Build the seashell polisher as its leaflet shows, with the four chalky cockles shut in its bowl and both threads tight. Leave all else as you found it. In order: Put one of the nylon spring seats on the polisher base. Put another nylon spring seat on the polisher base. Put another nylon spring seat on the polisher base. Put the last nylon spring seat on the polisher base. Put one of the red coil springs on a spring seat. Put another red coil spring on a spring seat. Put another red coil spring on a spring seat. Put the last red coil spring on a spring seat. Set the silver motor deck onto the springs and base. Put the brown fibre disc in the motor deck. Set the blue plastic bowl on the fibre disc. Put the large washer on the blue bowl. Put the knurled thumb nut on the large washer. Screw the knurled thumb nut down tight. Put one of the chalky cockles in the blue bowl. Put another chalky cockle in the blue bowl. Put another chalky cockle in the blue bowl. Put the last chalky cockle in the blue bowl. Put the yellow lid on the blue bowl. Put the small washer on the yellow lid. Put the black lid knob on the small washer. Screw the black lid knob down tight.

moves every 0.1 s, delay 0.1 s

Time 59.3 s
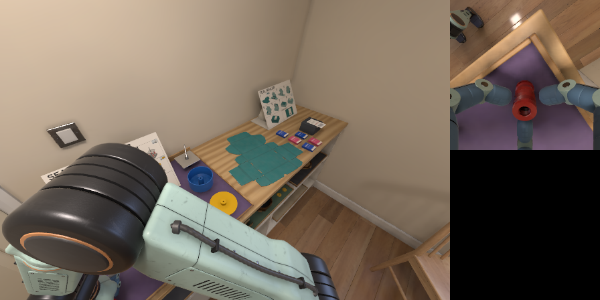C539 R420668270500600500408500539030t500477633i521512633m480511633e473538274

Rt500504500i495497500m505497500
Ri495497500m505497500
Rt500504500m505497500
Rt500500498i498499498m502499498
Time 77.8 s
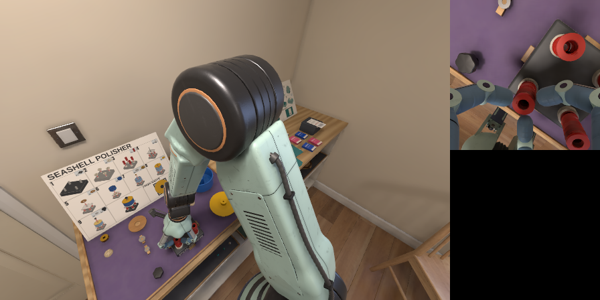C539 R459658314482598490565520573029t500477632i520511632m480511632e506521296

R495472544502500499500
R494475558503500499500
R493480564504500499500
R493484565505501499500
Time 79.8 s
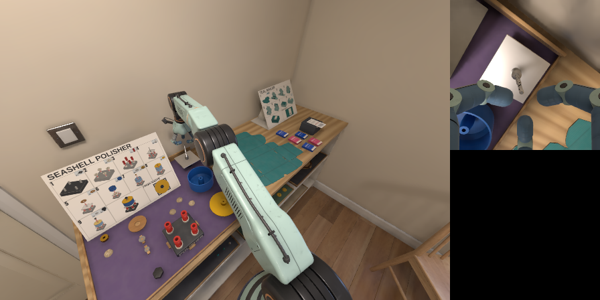C539 R445633429490598518568494573029t500477632i520511632m480512632e496572343

hold
hold
R499513501t500501500i499500500m501499500
R498527501500500501500t500504499i495498498m504497498
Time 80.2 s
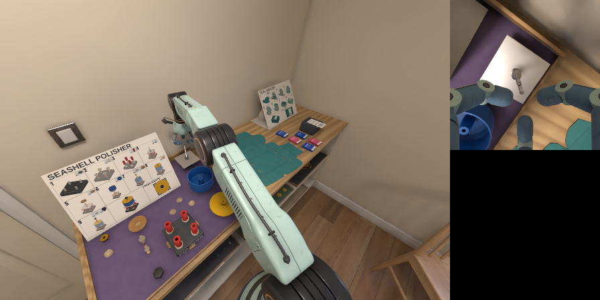C539 R444633429489598519568493573029t500477632i520511632m480512632e496571343

R498537500t500501499i498499499m501499499
R500539500t500504498i495497497m505497497
R500534500t500499501i501500501m499501501
R500522500m499501502
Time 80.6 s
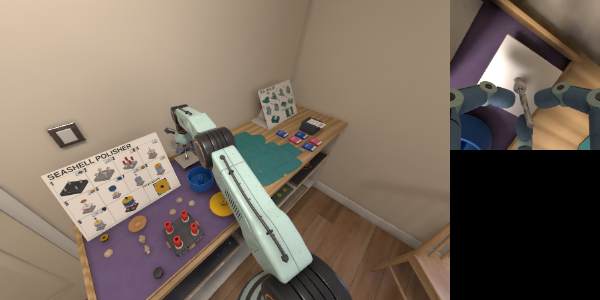C539 R444649429489598518568494573022t500481631i516509631m483509630e496575344

R500512500
R500503500
hold
hold
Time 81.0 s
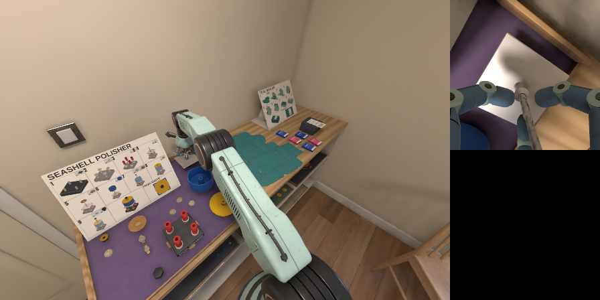C539 R444654429489598518568494573025t500479632i518510632m482511633e495577345

R500500500t500505500i496498500m504497500
hold
Rt500505500i496498500m504497500
Rt500504500i496498500m505498500
Rt500504500i496498500m505498500
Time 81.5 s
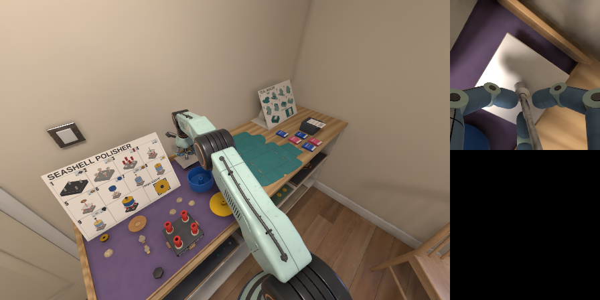C539 R444654429489598518568494573018t500483632i515508632m485508633e495577345

Rt500504500i496498500m505498500
Rt500504500i496498500m505497500
Rt500504500i496498500m504497500
Rt500504500i496497500m500499500
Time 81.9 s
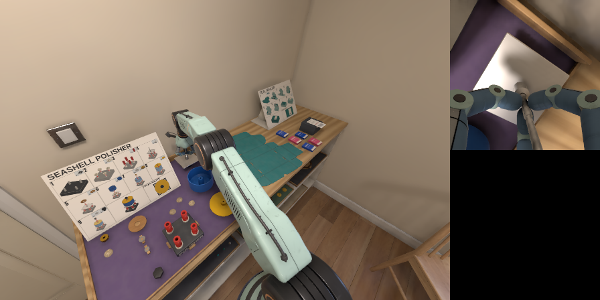C539 R444654429489598518568494573007t500488633i510506633m490506633e495577345

Rt500502499i497498498m504498497
Rt500507494i490494491m511494490
Rt500509492i486492487m515491487
Ri487493488
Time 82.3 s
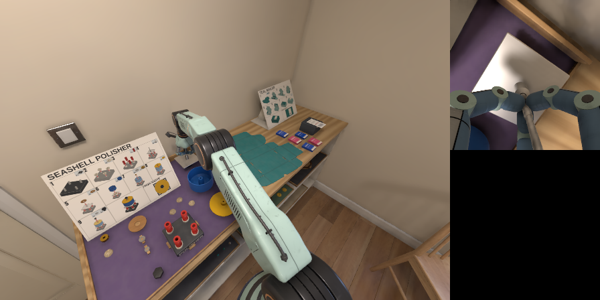C539 R444654429489598518568494573003t500491632i509505632m491505632e495577344

R500497500t500508494i487493490m514492489
R500494500
R500490500t500509493i487493489m515491488
R500486500t500510492i485492487m517490485
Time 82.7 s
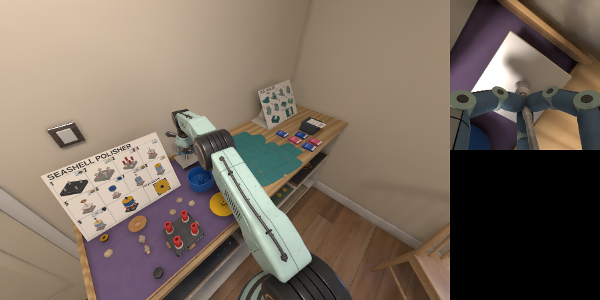C539 R444653429489598518568494573002t500491632i508505632m492505633e495577344

R500485500t500512490i484491485m518490483
R500485499m519490482
R500489499
hold
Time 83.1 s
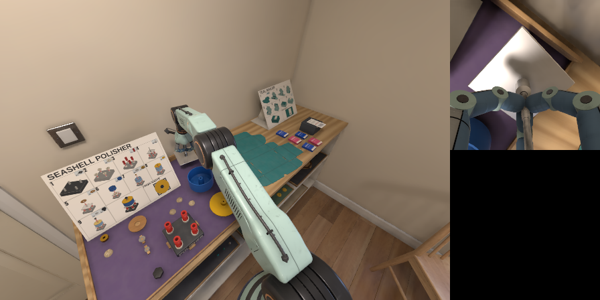C539 R444647429489598518568494573002t500491632i507505632m492504633e496575344

hold
R500489500
R500479499
R501467495500499500500
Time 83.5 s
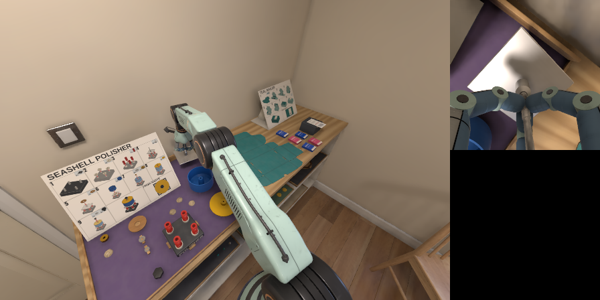C539 R444645429489598518568494573002t500491632i507505632m492504633e496575344

R502460490
R502458482500498499500
R503458475499498499500
R504463466499498499500
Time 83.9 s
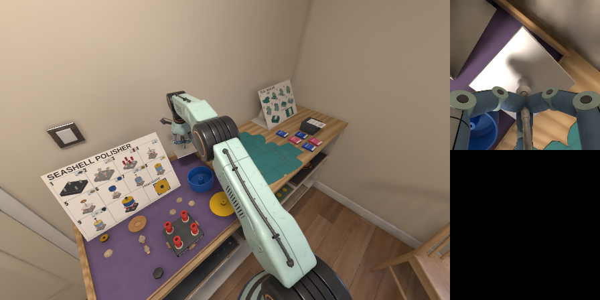C539 R445631425489598518566494575002t500491632i507505632m492504633e497564340

R505471460499498498500
R506478455498498498500
R506483453498498499500
R506488453498498499500
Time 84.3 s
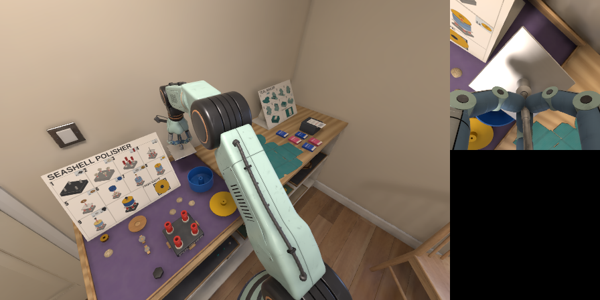C539 R447618406490598516563493577002t500491632i507505632m492504633e501543327

R506492451498497498500
R506496451498497498500
R506499450498498498500
R506501451498498498500
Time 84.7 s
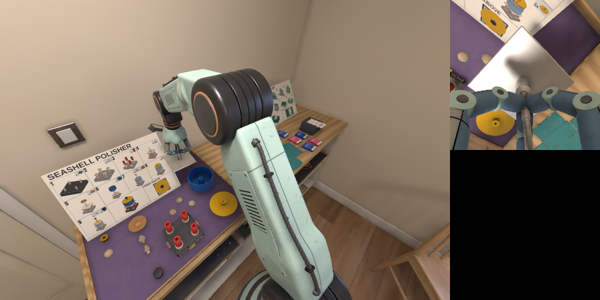C539 R451616384492599514560494580002t500491632i507505632m492504633e506529313

R506503452498497499500
R506505452498497499500
R506507451498498499500
R506508451498498498500
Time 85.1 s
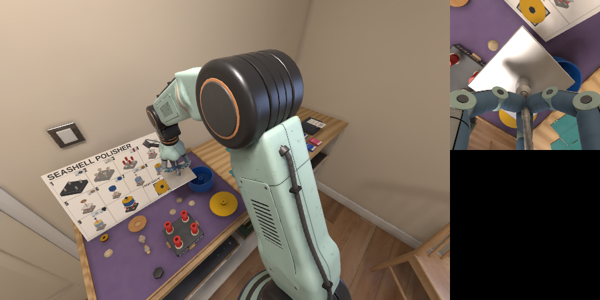C539 R454619363494599512557494582002t500491632i507505632m492504633e511520301

R506509453498498498500
R506510453498498499500
R506512454498498499500
R506512457
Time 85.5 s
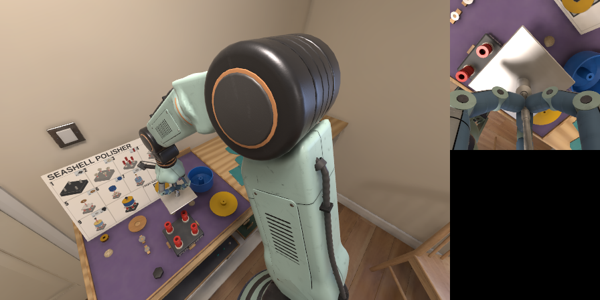C539 R457625342495599510554495584002t500491632i507505632m492504633e515516291

R505512464499499500500i485490486
R504510474499499500500
R503507482
R501503491
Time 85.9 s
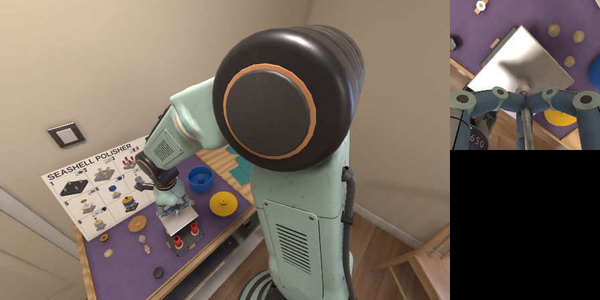C539 R459631328496600509553495585002t500491632i507505632m492504633e518514286

hold
hold
hold
R500505501497500498500
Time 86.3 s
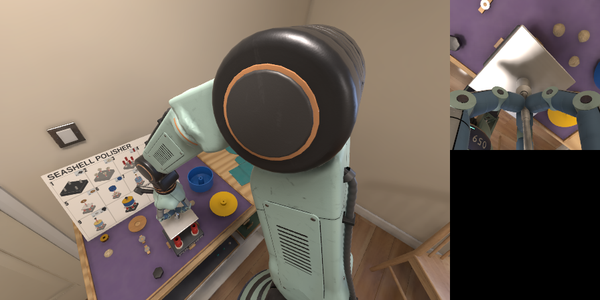C539 R459631327496600508553495585002t500491632i507505632m492504633e518514285

R500513501496500497500
R499517501
R500514500
R501507499
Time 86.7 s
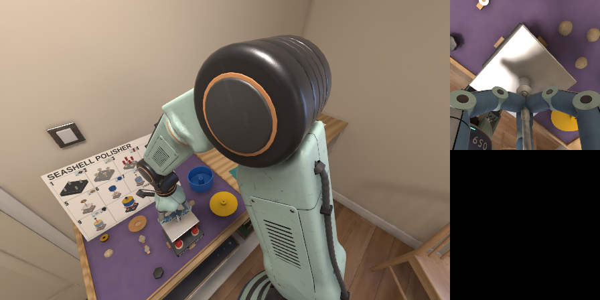C539 R459638327499600505553497585002t500491632i507505632m492504633e513516289

hold
hold
Rm520491481
hold
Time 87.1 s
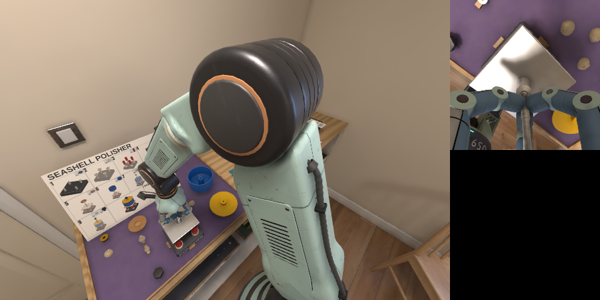C539 R459639327498600505553497585002t500491632i507505632m492504633e512516290

R500498499499500499500
R500499499498501498500
R500501500
R501502500
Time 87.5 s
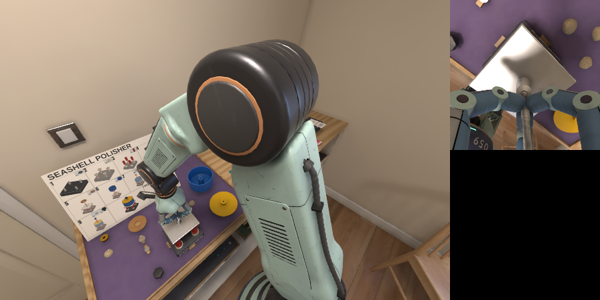C539 R459639327500600503553497585002t500491632i507505632m492504633e511517290

R501503500
R500503499
R500503499
R500503500
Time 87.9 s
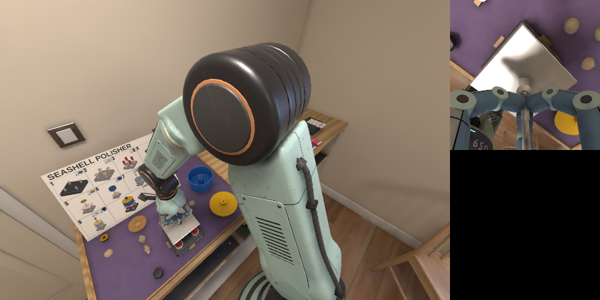C539 R459642327500600503554497584002t500491632i507505632m492504633e510518291

R501504500
R500504500
R500503500
R500503500
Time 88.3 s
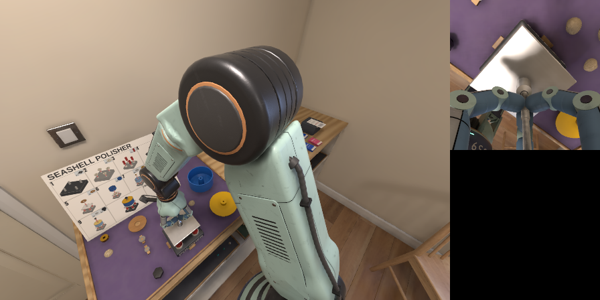C539 R459645327500600503554497584002t500491632i507505632m492504633e508518292

hold
R500498500t499512490i486490487
hold
hold
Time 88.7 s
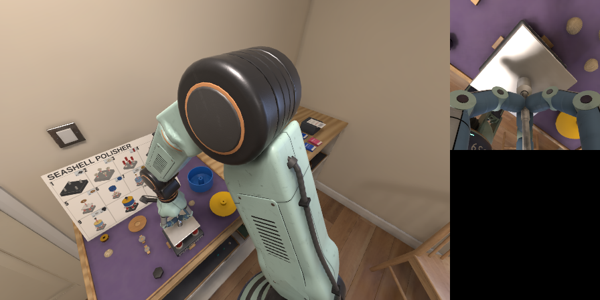C539 R459645327500600503554497584002t500491632i507505632m492504633e508519293

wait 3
R500500500t499508493i490493492m514493488
Rt500502499i497498499m504498498
R500499500t500498500i501501500m499501500
Rt500496500i503502500m497502500
Rt500493500i506503500m494504500
Rt500481501i518510499m483510498
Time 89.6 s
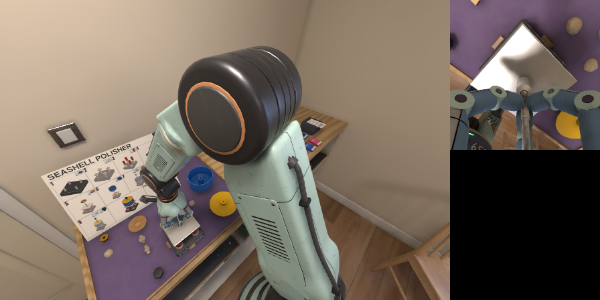C539 R459645327500600503554497584006t500489632i509506632m490505633e508518292

Rt500479504i525514510m475515509
Rt500474512i525514513m475515512
Rt500478513
Rt500485509i512507506m489506506
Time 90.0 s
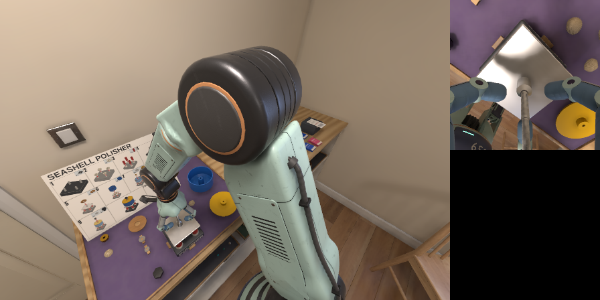C539 R459645327500600503554497584046t500470635i527516637m472516637e508518292

Rm494503503
hold
hold
Rt500498500
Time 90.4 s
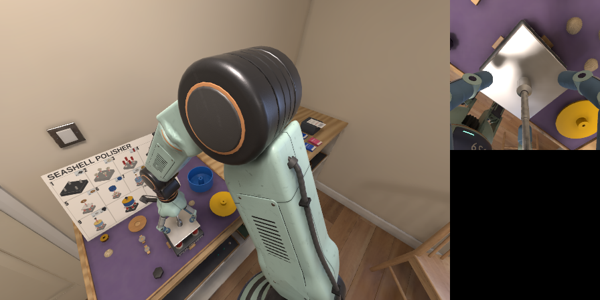C539 R459645327500600503554497584082t500452647i543525646m457525646e508518292

hold
R499499500t500499500
R499497500
R499494500
R499489502
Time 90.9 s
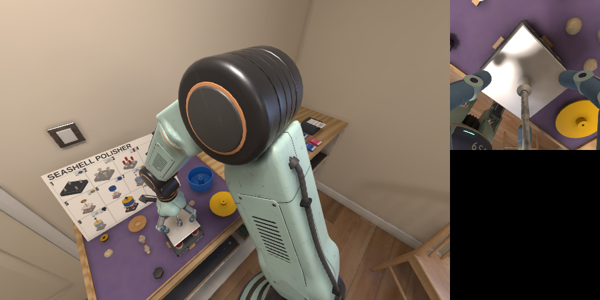C539 R459644327500600503554497584084t500450647i543525646m457525647e508518292

R498481504
R496475506
R494471509499502501500
R491472510498503501500
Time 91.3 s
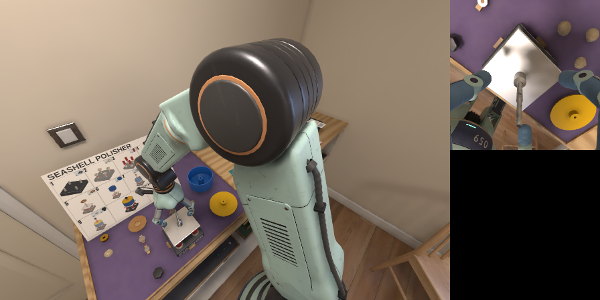C539 R458635329500600503554497584084t500450647i543525646m457525647e512516290

R486478510498504501500
R480488508498504501500
R470497507497506502500
R463505506497507502500
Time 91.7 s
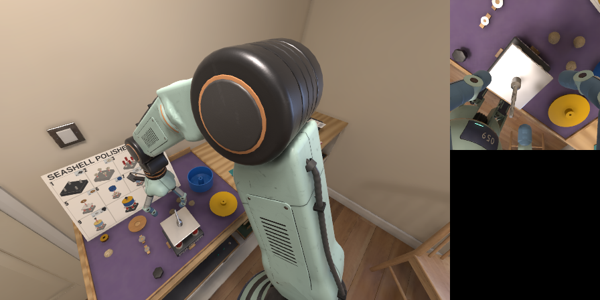C539 R450627332498600500559501581084t500450647i543525646m457525647e512517290

R461513505497508502500
R461519505498509502500
R462525506498509501500
R464529506499509500500
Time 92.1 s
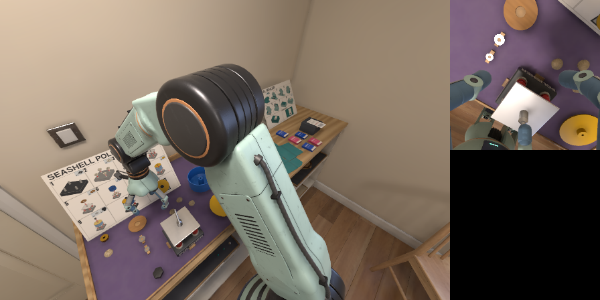C539 R435631334496600496568506574084t500450647i543525646m457525647e500524297

R466532505501509499500
R468532504502507499500
R469534501503506498500
R471534500503504498500
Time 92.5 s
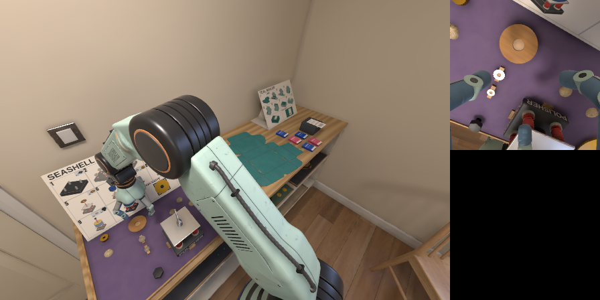C539 R418647336498600497577504564084t500450647i543525646m457525647e485536302

R476532498502502499500
R483529498502501500500
R491521498
R497514499
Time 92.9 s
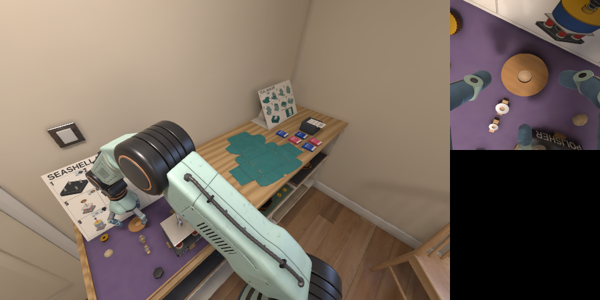C539 R409660335500600500579500561084t500450647i543525646m457525647e474548304

hold
R500502500
R500500500
hold
R500503500
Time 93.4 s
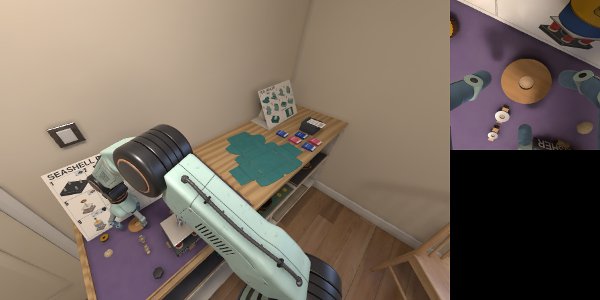C539 R409663335500600500579500561084t500450647i543525646m457525647e473551304

R500515501
R500524502500500499500
R500523501
R500515500
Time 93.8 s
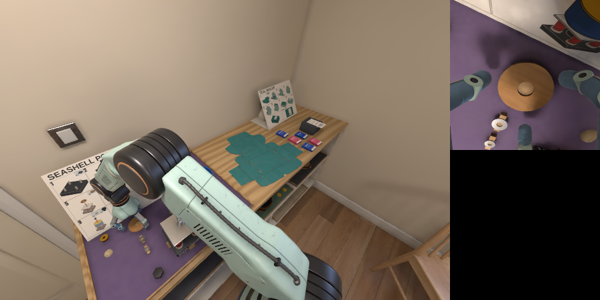C539 R409668335500600500579500561084t500450647i543525646m457525647e471554306

R500507500
hold
hold
Rt500508498i493496497m507496497
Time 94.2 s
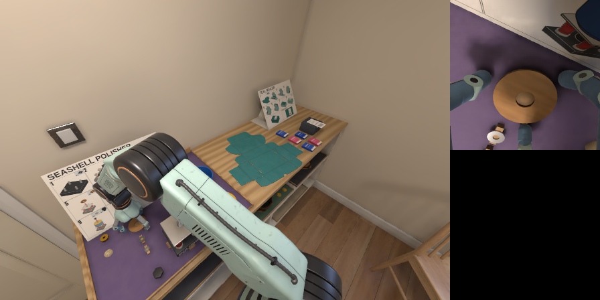C539 R408672335500600500579499561084t500450647i543525646m457525647e469556306

Rt500512493i490494493m510494493
Rt500512492i489494492m511494492
Rt500506495i495497496
Rt500503502i495497501m505497501
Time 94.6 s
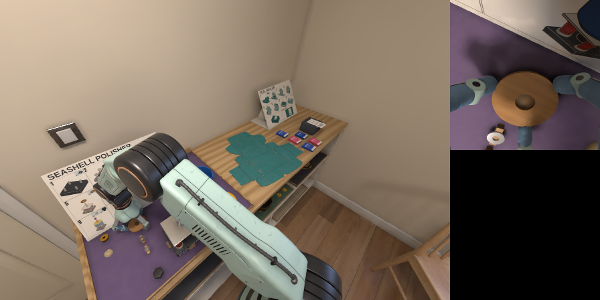C539 R409673335500600500579500561067t500459641i536521640m464521641e470556306

Rt500506502i491495501m508495501
Rt500509501i487493499m511493500
Rt500510499
R500498500m512493498
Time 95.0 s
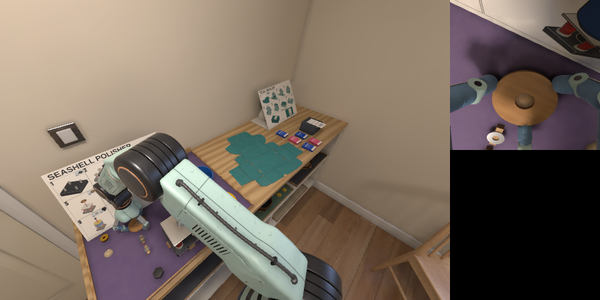C539 R409673335500600500579500561067t500458644i535521642m464521642e470556306

R500494500
R501486500
R502473499
R505460499
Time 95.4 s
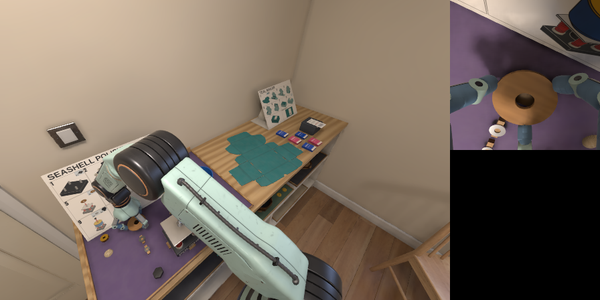C539 R409668335500600500579500561066t500459644i535521642m464521643e471555306

R512449497
R521445496
R529446494
R536449493
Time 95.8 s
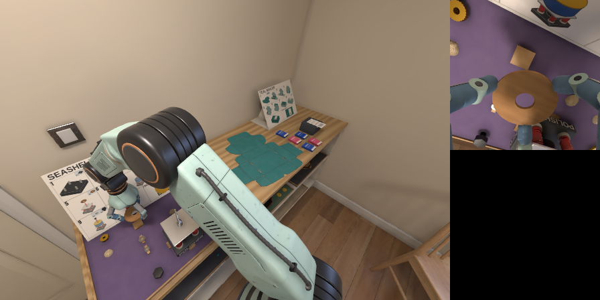C539 R416646334500600501579500561066t500459644i535521642m464521643e480541302

R542455492
R547460491
R552466490
R554473489
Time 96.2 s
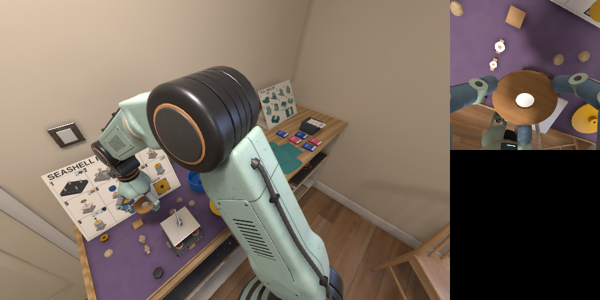C539 R432629331500600501579500561066t500459644i535521642m464521643e498524295

R553482489
R548491490
R534502493
R518508497
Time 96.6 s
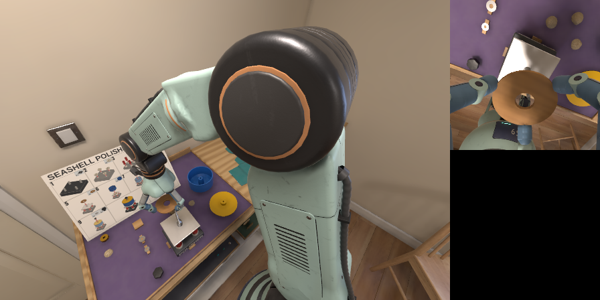C539 R454621327500600501579500561066t500459644i535521642m464521643e517514286

R507506499
hold
hold
R501505500
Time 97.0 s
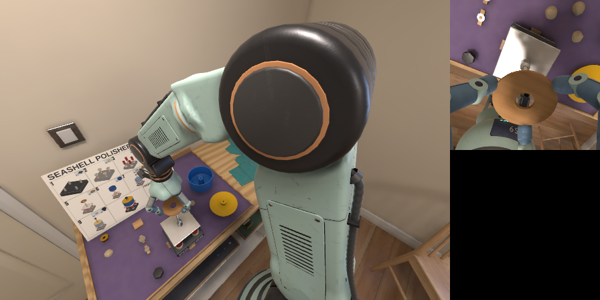C539 R460623326500600500579500561066t500459644i535521642m464521643e519513285

R501509500
R501510501
R501509501
R500509500i489493498
